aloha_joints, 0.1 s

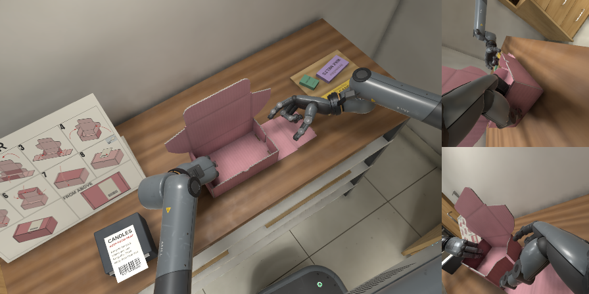R joints 20 43 -34 77 128 -45 -13, 545 -120 74, -26 90 -35, 96 27 -4, 53, tips 17 -2 124, 28 92 125, 6 44 75, -13 41 66. L joints 5 31 -22 105 58 -57 -74, 528 150 37, 42 -3 -91, -5 100 -6, 3, tips 17 -37 122, 24 -57 123, 6 -57 123, -13 -42 57. Torso joints 762. Base. Camera 158 202 858, 46 -15 -88, -43 -90 -7
[0.080, 0.541, -0.391, 1.826, 1.006, -0.994, -1.289, 0.04, 0.017, -0.037, 0.122, 0.024, -0.057, 0.123, 0.006, -0.057, 0.123, -0.013, -0.042, 0.057, 0.357, 0.757, -0.593, 1.348, 2.227, -0.790, -0.224, 0.55, 0.017, -0.002, 0.124, 0.028, 0.092, 0.125, 0.006, 0.044, 0.075, -0.013, 0.041, 0.066, 0.762, 0.000, 0.000, 0.000]

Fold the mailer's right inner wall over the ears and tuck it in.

[0.086, 0.535, -0.397, 1.803, 1.009, -0.989, -1.297, 0.00, 0.020, -0.060, 0.112, 0.023, -0.047, 0.119, 0.006, -0.045, 0.118, -0.013, -0.041, 0.057, 0.406, 0.737, -0.583, 1.284, 2.190, -0.887, -0.337, 0.41, 0.017, 0.009, 0.116, 0.027, 0.082, 0.114, 0.006, 0.043, 0.075, -0.013, 0.041, 0.066, 0.762, 0.000, 0.000, 0.001]
